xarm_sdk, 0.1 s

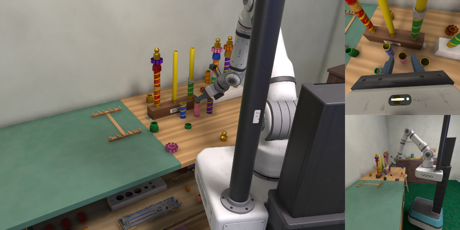R 626 84 887, 54 46 -70, 64 -77 0, 47. Base. Camera -639 410 1547, 85 -13 -50, -14 -99 1
arm.set_servo_cartesian([626.0, 83.7, 887.1, -180.0, -45.2, 39.9])
arm.set_gripper_position(361)
base.move(0.0, 0.0, 0.0)

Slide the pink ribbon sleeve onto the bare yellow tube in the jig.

arm.set_servo_cartesian([627.6, 85.2, 882.0, -180.1, -45.1, 40.0])
